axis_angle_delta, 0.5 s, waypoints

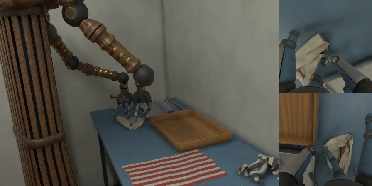R 557 -106 68, -1 0 -100, -50 87 1, 0, tips 0 -5 175, 146 0 157, -1 14 178, -146 0 158. L 551 70 29, 2 0 -100, 20 98 1, 0, tips 0 10 184, 116 0 177, 0 -8 183, -132 0 169. Base. Camera -579 -1548 725, 59 76 -26, 77 -63 -8

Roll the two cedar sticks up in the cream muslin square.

right position: 0.0 0.0 0.0; thumb: 0.0 0.7 -0.5; index: 0.0 0.0 0.0; middle: 0.1 -0.8 -0.4; ring: 0.0 0.0 0.0
left position: 0.1 -0.1 2.2; rotation: 0.18 0.98 -0.04 0.9; thumb: 0.0 -2.2 -1.2; index: -0.2 0.0 0.0; middle: 0.0 2.5 -1.5; ring: 0.3 0.0 0.2
base: 0.0 0.0 0.0
